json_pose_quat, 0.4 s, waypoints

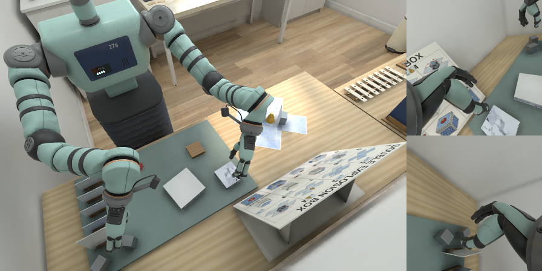R 649 -167 165, -12 -23 -97, 82 -57 3, 46, tips 13 10 104, 18 68 105, 4 69 105. L 639 192 164, -12 -35 -93, -92 40 -3, 51, tips 13 -8 104, 18 -71 105, 4 -71 105. Base. Camera 880 -9 740, -54 25 -80, 49 87 -7
{"right": {"position": [0.649, -0.167, 0.165], "rotation": [0.075, 0.881, 0.455, -0.108], "gripper": 0.046, "thumb": [0.013, 0.010, 0.104], "index": [0.018, 0.068, 0.105], "middle": [0.004, 0.069, 0.105]}, "left": {"position": [0.639, 0.192, 0.164], "rotation": [0.148, 0.536, -0.823, 0.117], "gripper": 0.051, "thumb": [0.013, -0.008, 0.104], "index": [0.018, -0.071, 0.105], "middle": [0.004, -0.071, 0.105]}, "base": [0.000, 0.000, 0.000]}

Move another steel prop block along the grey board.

{"right": {"position": [0.646, -0.177, 0.103], "rotation": [0.075, 0.882, 0.452, -0.109], "index": [0.018, 0.067, 0.105], "middle": [0.004, 0.068, 0.105]}, "left": {"position": [0.637, 0.189, 0.086], "rotation": [0.149, 0.536, -0.823, 0.117], "thumb": [0.012, -0.008, 0.104]}}
